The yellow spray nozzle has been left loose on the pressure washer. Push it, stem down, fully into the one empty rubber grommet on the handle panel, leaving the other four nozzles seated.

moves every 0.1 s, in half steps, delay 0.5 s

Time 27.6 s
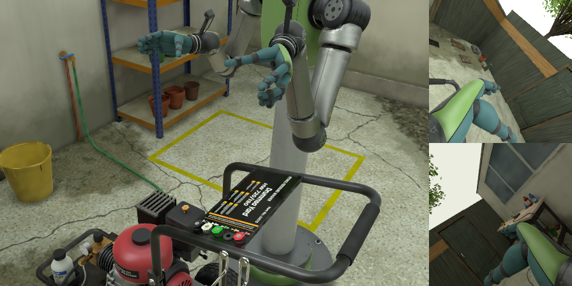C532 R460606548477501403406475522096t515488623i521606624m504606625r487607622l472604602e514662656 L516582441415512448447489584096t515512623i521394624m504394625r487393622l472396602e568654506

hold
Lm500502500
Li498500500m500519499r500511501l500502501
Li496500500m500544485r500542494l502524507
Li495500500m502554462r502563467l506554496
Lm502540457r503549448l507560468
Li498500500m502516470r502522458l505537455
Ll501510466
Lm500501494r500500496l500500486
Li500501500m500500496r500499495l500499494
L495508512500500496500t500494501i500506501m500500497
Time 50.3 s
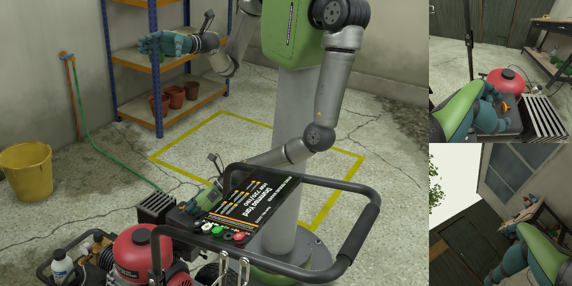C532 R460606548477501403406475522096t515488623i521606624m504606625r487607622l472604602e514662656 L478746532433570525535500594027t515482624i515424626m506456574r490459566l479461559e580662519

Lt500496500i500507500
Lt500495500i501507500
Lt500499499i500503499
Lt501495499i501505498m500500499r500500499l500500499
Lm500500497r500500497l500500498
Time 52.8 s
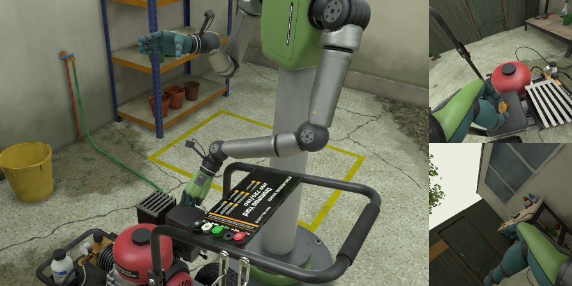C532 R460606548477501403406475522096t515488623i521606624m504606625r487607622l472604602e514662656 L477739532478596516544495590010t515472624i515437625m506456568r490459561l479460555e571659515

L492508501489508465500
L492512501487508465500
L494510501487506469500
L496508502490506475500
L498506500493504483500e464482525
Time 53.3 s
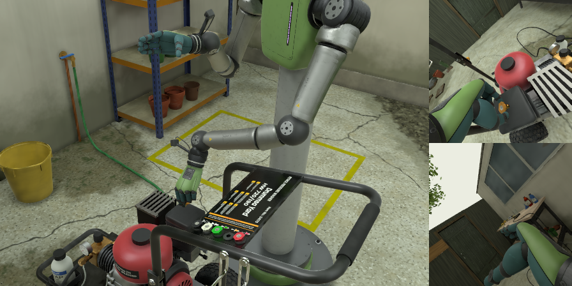C532 R460606548476501403406475522096t515488623i521606624m504606625r487607622l472604602e514662656 L477738531513599505548489587010t515472624i515437625m506456568r490459561l479460555e555654518

hold
hold
hold
hold
L500502500
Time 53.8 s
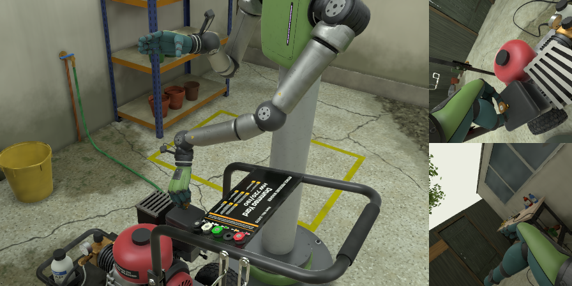C532 R460606548476501403406475522096t515488623i521606624m504606625r487607622l472604602e514662656 L477741532538592495549484585010t515472624i515437625m506456568r490459561l479460555e541649530

L500508500
L500510500
L500508502e490494503
L500508500498500500500e488492501
L498506500e490494501
L500506500e494496501
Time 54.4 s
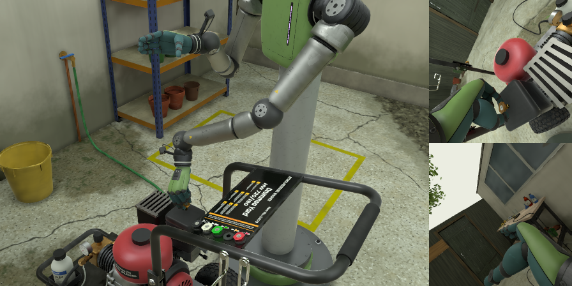C532 R460606548477501403406475522096t515488623i521606624m504606625r487607622l472604602e514662656 L477742531538592495549484586010t515472624i515437625m506456568r490459561l479460555e541649530

L500506500e494496501
L500506500e494496501
L500500500t501495499
hold
hold
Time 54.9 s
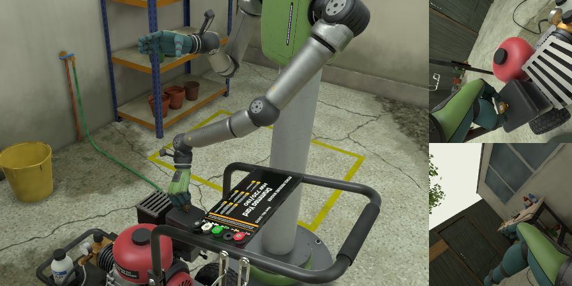C532 R460606548477501403406475522096t515488623i521606624m504606625r487607622l472604602e514662656 L477744531538592494550485586010t515472624i515437625m506456568r490459561l479460555e538647531

L500500500
hold
hold
hold
L500502500
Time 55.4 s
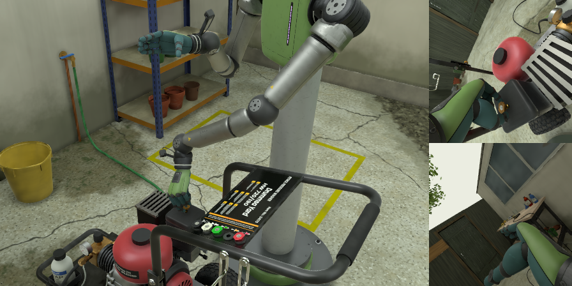C532 R460606548477501403406475522096t515488623i521606624m504606625r487607622l472604602e514662656 L477744531538592494549485586009t515472624i515438625m506456568r490459561l479460555e537647531

hold
L500502500
Le496496496
L500500500
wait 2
Lt500498500i500502500
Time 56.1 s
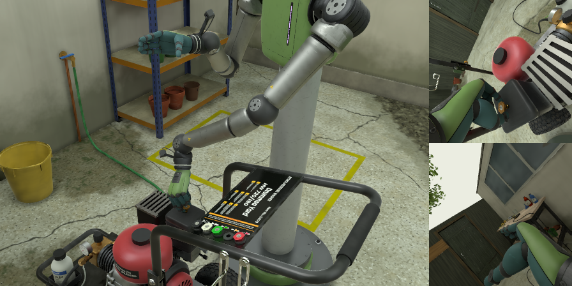C532 R460606548477501403406475522096t515488623i521606624m504606625r487607622l472604602e514662656 L477744531539592494549485586009t515471624i515438625m506456568r490459561l479460555e537647532

Lt499500500i500501500
Lt500501500i500499500
Lt500502500i500498500
L500500500t501502500i500497500
Lt501503500i500497500
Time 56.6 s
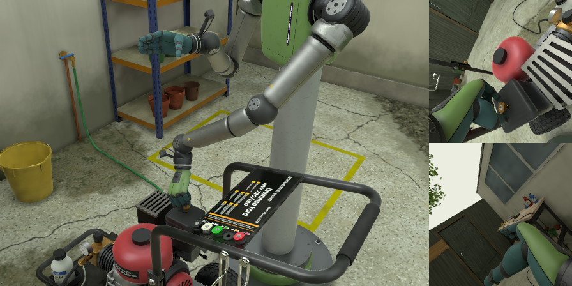C532 R460606548477501403406475522096t515488623i521606624m504606625r487607622l472604602e514662656 L477744531538592494549485586009t515472624i515437625m506456568r490459561l479460555e537646531

Lt500505500i500493500m500500502r500500502l500500502
Lm500501503r500501503
Lm500501504
Lm500500502r500501503l500500502
Lm500500502
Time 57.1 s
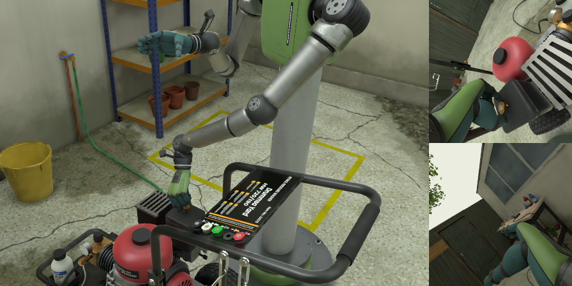C532 R460606548477501403406475522096t515488623i521606624m504606625r487607622l472604602e514662656 L477744531539592494549485586014t516475625i515434626m506456568r490459561l479460555e537646531

Lm500499502
L498494500l501501502
L496486502
L494476501t500505500i500495500l500501501
L490464501
L490468501r499500501
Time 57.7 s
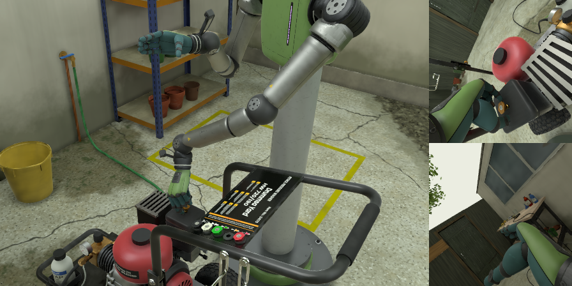C532 R460606548477501403406475522096t515488623i521606624m504606625r487607622l472604602e514662656 L477744531538592494549485586021t515479625i515428626m506457573r491460565l478460558e537646531

L494484499
L500498500i500499500
hold
hold
hold
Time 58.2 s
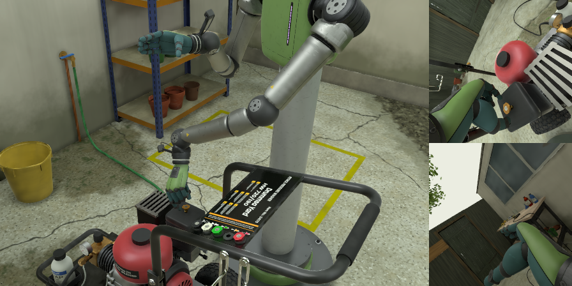C532 R460606548477501403406475522096t515488623i521606624m504606625r487607622l472604602e514662656 L475737532538592494549485586028t515483625i515424626m506456574r490460566l478461560e537645527

hold
Lt500503500i500496500
Lt500512501i499486501
Lt500521500i500478500
Lt500524498i500478497
Lt500517497
Li500495498
hold
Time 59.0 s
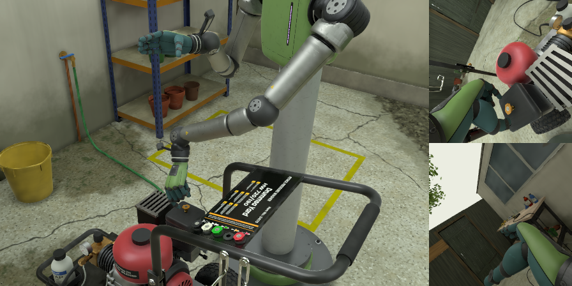C532 R460606548477501403406475522096t515488623i521606624m504606625r487607622l472604602e514662656 L475737532538592494549485586036t515488625i515417626m506456574r490460566l478461560e537645527

hold
L502498498501502508500t500491501i500502500
L506498497503506516500t500486502i500507500
L510500495506508521500t500485499i500509500
L512500497508508525500t500487492i500507499
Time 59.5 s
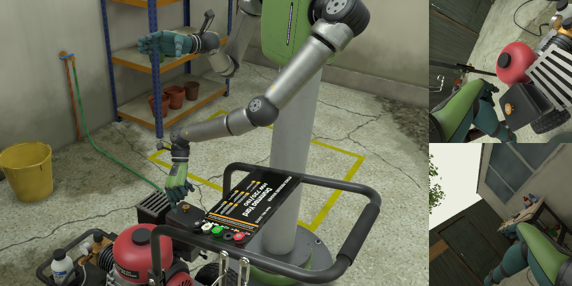C532 R460606548477501403406475522096t515488623i521606624m504606625r487607622l472604602e514662656 L475737532538592494549485586069t515512623i515399625m506456574r490460566l478461560e537645527

L514502497508508527500t500487485i500509490
L512504495506508527500t501490485i500511484e542504453
L510504497506508525500t501490490i501510484
L508504499506508521500t501495496i502509491
L506504499505506516500t500497499i501503497
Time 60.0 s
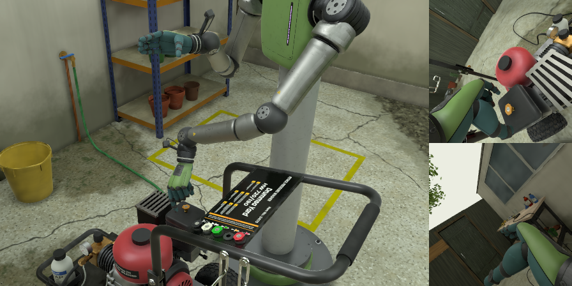C532 R460606548477501403406475522096t515488623i521606624m504606625r487607622l472604602e514662656 L476737531524597496556490582046t515494622i515409626m506456574r490460566l478461560e545648516

L504502498503504510500t500498499i500503499
L502502500501502506500r500500499l501500499
Li500502499m500500498r500500497l501499498
Lt500502500i500501500m500500501r500499500l501500500
Lt500499500i500502500m500500499r500499500l500500499
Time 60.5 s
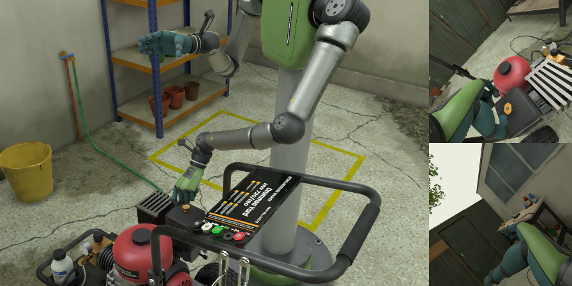C532 R460606548477501403406475522096t515488623i521606624m504606625r487607622l472604602e514662656 L478738530502600499563499578025t516481607i517426608m506456574r490460566l478461560e555649507

Lt500499501i500500501m500500501r500500501l500500501
Lt500499500i500501500
Li500499500r500500501
L500508500
L498516500500498500500
L498522500500496498500
L498522500500496498500
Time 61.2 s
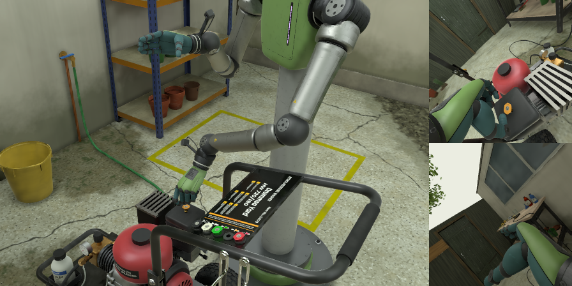C532 R460606548477501403406475522096t515488623i521606624m504606625r487607622l472604602e514662656 L478738530500600500563500577022t516479606i517428608m506456574r490460566l479461559e556649506

L500522500
L500518500
L500514500
L500510500
hold
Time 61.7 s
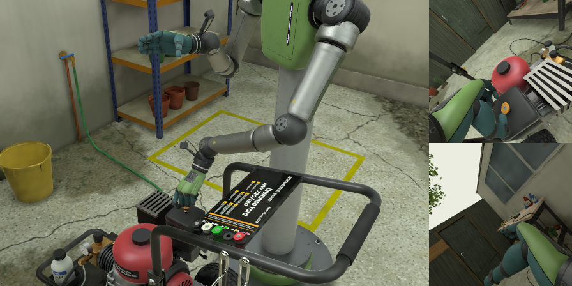C532 R460606548477501403406475522096t515488623i521606624m504606625r487607622l472604602e514662656 L478742530501600500562499579022t516479606i517427607m506456574r490460566l479461559e555651510

hold
hold
Lt500499500
L502502500t500498500i500502500m500500499r500500498l500500499
Lm500500501r501500500l500501500
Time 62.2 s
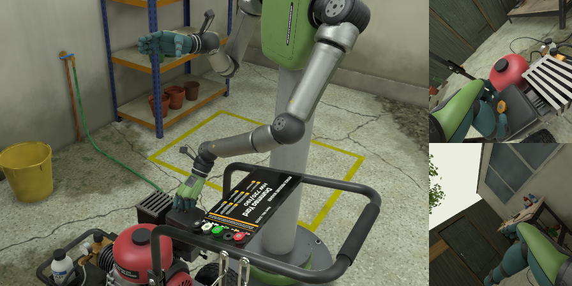C532 R460606548477501403406475522096t515488623i521606624m504606625r487607622l472604602e514662656 L478746530501600500561500579022t516479606i517427607m506456574r490460566l479461559e554651512

Lt501496500i501505500r500500501
Lt501496500i501505500m500500501r500500501l501500501
Li501505500
Lt500498500i500505500
Lt500498500i500505500
Lt500498500i500505500
Lt500501500i500501500
Lt500499499i500501499m500500498r500500498l500500498
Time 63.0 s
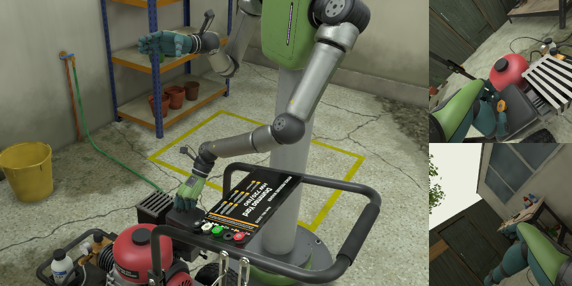C532 R460606548477501403406475522096t515488623i521606624m504606625r487607622l472604602e514662656 L478746530501600500561499579015t517474606i518432607m506456575r490460566l479461560e554652512

Lm500500497r500500497
Lt500497499i500503499m500500497r500500497l500500497
Lm500500497r500500497
Lm500500497l500499498
Lm500500497r500499498
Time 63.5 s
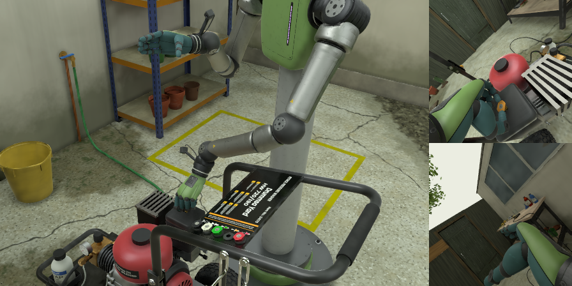C532 R460606548477501403406475522096t515488623i521606624m504606625r487607622l472604602e514662656 L478746530501600500561500579012t517474606i518437608m506456575r490460566l479461560e554652512

hold
L500496498
L500490498
L498484500
L500480500
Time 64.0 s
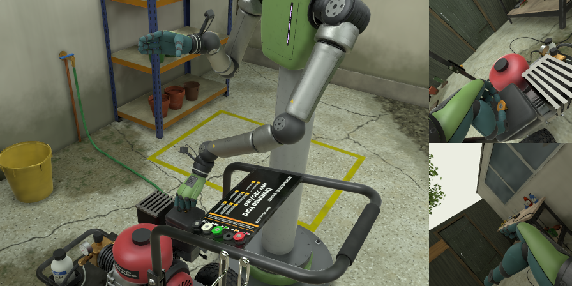C532 R460606548477501403406475522096t515488623i521606624m504606625r487607622l472604602e514662656 L478746530501600500561500579010t517472606i518436608m507456570r490460562l479460556e554652512

L500486500
hold
hold
hold
L498484500500498500500e495492490
